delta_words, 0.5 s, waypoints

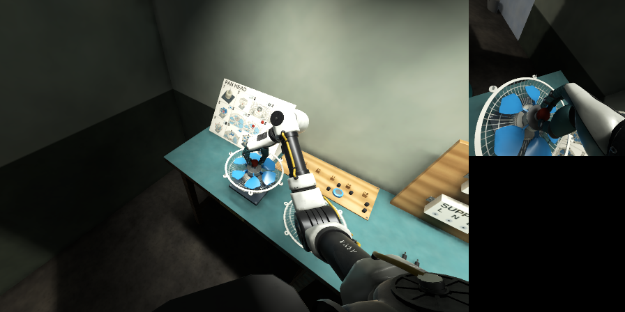R 80 555 502, -2 100 2, -98 -2 17, 21, tips 15 28 124, 24 64 126, 7 65 126, -10 43 56, -22 41 51. Base. Head -15 46. Camera 708, 0 72 69, 100 0 0

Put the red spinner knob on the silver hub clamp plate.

R down 2 near 1 tipaway 0 close 15t501515496i499492497m500494498r500500500l501499500 B500500500 E500500
